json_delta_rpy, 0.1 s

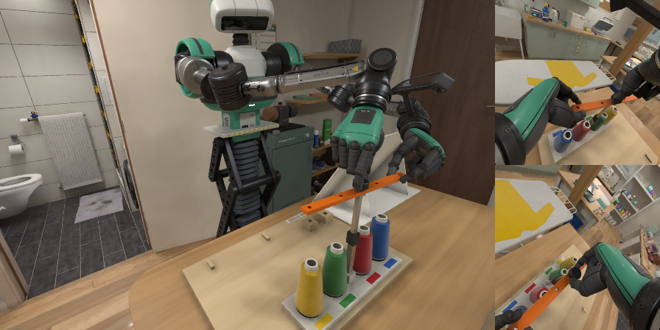R 624 -149 268, 0 0 -100, 30 -95 0, 10, tips 14 29 124, 15 64 125, 7 44 63, -10 42 56, -22 42 51. L 639 -30 252, -16 -80 -58, -98 20 0, 4, tips 17 -34 124, 16 -61 126, 7 -45 63, -10 -43 56, -22 -42 51. Base. Camera 842 -545 464, -78 51 -36, 56 83 -5

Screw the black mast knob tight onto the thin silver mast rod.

{"right": {"grip": 0.00}, "left": {"grip": 0.00}}
